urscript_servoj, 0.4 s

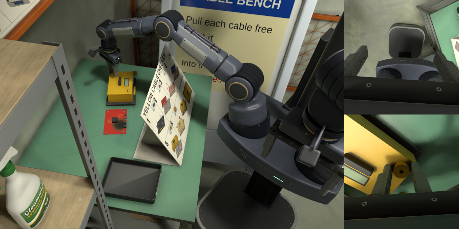R joints 80 51 4 40 -8 69 -73, 176 -802 82, 0 0 -100, -6 -100 0, 32. L joints -32 25 3 55 -19 111 29, 437 90 510, 0 0 -100, 0 -100 0, 110. Torso joints 577. Base. Camera 828 98 987, -52 -42 -74, -66 75 4
servoj([1.3928, 0.8948, 0.0677, 0.7014, -0.1368, 1.2090, -1.2766]) # right
rq_move(181) # right
servoj([-0.5524, 0.4364, 0.0555, 0.9548, -0.3312, 1.9379, 0.5147]) # left
rq_move(0) # left
set_torso([0.577])
set_base([0.000, 0.000, 0.0000])

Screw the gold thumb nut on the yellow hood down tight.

servoj([1.4401, 0.8999, 0.2052, 0.7035, -0.2601, 1.2145, -2.1569]) # right
